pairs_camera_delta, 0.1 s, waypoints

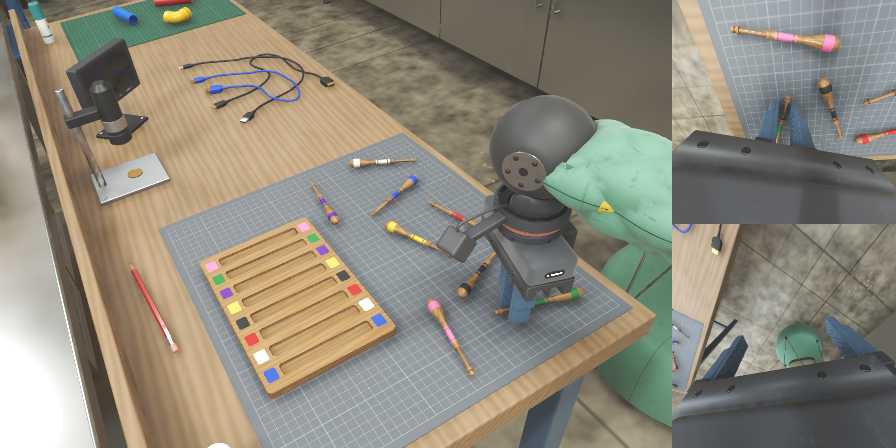R 148 -506 977, 9 75 66, 27 -66 70, 110. L 198 90 614, 9 75 66, -19 -63 75, 16. Camera 501, -9 -75 -66

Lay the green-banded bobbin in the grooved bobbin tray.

R: position x=+0 y=+0 z=-1 rotation rx=+0.0 ry=-0.1 rz=+0.1 | L: position x=+0 y=-1 z=-1 rotation rx=+0.0 ry=-0.2 rz=+0.3 grip=-16
